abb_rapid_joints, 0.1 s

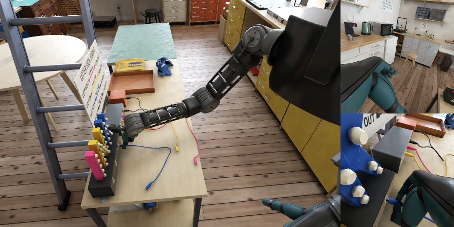R joints 22 18 3 73 -11 -90 122, 571 -497 32, 43 3 -90, -52 -81 -28, 1, tips 17 35 106, 19 56 108, 7 45 63, -10 43 56. L joints 22 27 -11 130 39 -83 62, 520 133 363, 18 -66 -73, -98 -21 -6, 96, tips 15 12 123, 21 -106 124, 4 -106 125, -13 -107 122. Torso joints 403. Base. Camera 744 170 812, -42 -62 -66, -81 59 -3
T_ROB_R: MoveAbsJ [21.9,18.5,2.9,73.0,-10.9,-90.2,122.2], vmax, fine, tool0;
T_ROB_R: g_MoveTo 0.6;
T_ROB_R: Set_thumb [17.4,34.7,105.9];
T_ROB_R: Set_index [18.6,55.6,108.2];
T_ROB_R: Set_middle [6.5,45.0,62.9];
T_ROB_R: Set_ring [-9.9,42.9,55.6];
T_ROB_L: MoveAbsJ [22.4,27.2,-10.8,130.1,38.5,-82.9,62.0], vmax, fine, tool0;
T_ROB_L: g_MoveTo 96.0;
T_ROB_L: Set_thumb [15.0,12.0,123.1];
T_ROB_L: Set_index [21.1,-105.6,124.2];
T_ROB_L: Set_middle [4.0,-106.2,125.3];
T_ROB_L: Set_ring [-12.6,-106.9,121.5];
Set_torso [402.7];
Set_base [0.0,0.0,0.0];

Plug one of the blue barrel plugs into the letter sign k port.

T_ROB_R: MoveAbsJ [23.0,18.5,2.8,71.7,-11.0,-89.8,122.2], vmax, fine, tool0;
T_ROB_R: g_MoveTo 0.0;
T_ROB_R: Set_thumb [19.4,46.7,99.9];
T_ROB_R: Set_index [21.6,42.6,99.2];
T_ROB_R: Set_middle [6.5,45.1,62.9];
T_ROB_R: Set_ring [-9.9,42.9,55.5];
T_ROB_L: MoveAbsJ [22.6,27.1,-11.0,129.9,38.4,-82.8,62.0], vmax, fine, tool0;
